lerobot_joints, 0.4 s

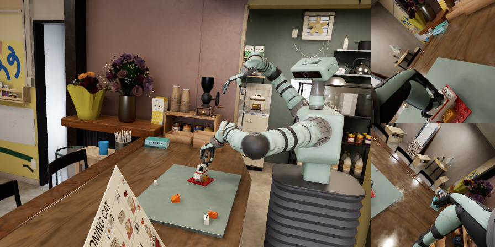R joints 132 65 -81 108 -114 105 -141, 420 -104 420, 0 0 -100, 100 0 0, 81, tips 13 -10 103, 18 89 104, 3 90 105. L joints 64 65 -62 120 74 -78 80, 479 169 97, 0 0 -100, -96 28 0, 5, tips 13 -27 104, 13 -50 105, 6 -38 53. Torso joints 311. Base. Camera 216 1400 526, 29 -94 -19, -95 -31 6
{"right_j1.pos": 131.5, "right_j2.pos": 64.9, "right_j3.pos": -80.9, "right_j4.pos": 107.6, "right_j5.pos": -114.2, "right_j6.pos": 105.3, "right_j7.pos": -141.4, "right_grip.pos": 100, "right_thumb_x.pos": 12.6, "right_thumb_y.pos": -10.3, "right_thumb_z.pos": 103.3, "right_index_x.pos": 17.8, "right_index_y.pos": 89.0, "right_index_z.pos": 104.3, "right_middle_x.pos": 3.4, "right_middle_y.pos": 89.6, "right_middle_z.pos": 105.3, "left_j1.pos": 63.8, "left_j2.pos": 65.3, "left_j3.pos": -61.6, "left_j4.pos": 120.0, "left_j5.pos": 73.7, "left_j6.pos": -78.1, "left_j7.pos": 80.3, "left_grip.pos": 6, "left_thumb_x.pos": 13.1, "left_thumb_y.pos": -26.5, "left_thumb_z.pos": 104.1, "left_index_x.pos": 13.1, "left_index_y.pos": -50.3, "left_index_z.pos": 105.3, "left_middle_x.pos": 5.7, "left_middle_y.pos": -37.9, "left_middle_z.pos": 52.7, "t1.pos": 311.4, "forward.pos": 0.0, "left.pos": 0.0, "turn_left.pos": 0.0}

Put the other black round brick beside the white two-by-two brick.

{"right_j1.pos": 131.5, "right_j2.pos": 64.9, "right_j3.pos": -80.9, "right_j4.pos": 107.6, "right_j5.pos": -114.2, "right_j6.pos": 105.3, "right_j7.pos": -141.5, "right_grip.pos": 100, "right_thumb_x.pos": 12.6, "right_thumb_y.pos": -10.3, "right_thumb_z.pos": 103.3, "right_index_x.pos": 17.8, "right_index_y.pos": 89.0, "right_index_z.pos": 104.3, "right_middle_x.pos": 3.4, "right_middle_y.pos": 89.6, "right_middle_z.pos": 105.3, "left_j1.pos": 63.0, "left_j2.pos": 65.4, "left_j3.pos": -61.7, "left_j4.pos": 119.4, "left_j5.pos": 72.9, "left_j6.pos": -77.1, "left_j7.pos": 79.4, "left_grip.pos": 0, "left_thumb_x.pos": 13.8, "left_thumb_y.pos": -33.6, "left_thumb_z.pos": 102.4, "left_index_x.pos": 14.5, "left_index_y.pos": -43.2, "left_index_z.pos": 103.2, "left_middle_x.pos": 5.7, "left_middle_y.pos": -37.3, "left_middle_z.pos": 53.3, "t1.pos": 311.4, "forward.pos": -0.1, "left.pos": 0.0, "turn_left.pos": 0.0}
